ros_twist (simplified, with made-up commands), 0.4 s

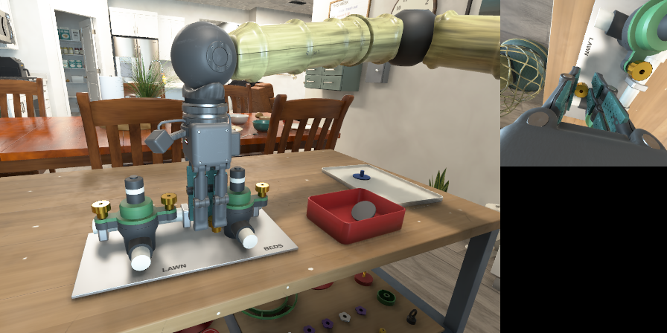R 591 253 894, 0 0 -100, 98 -17 0, 23. Camera 221 424 1105, 79 -53 -31, -55 -83 4

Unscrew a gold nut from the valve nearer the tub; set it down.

twist: {linear: {x: -0.008, y: 0.002, z: -0.111}, angular: {x: 0.00, y: -0.02, z: -0.39}}
gripper: {position: 0.019}
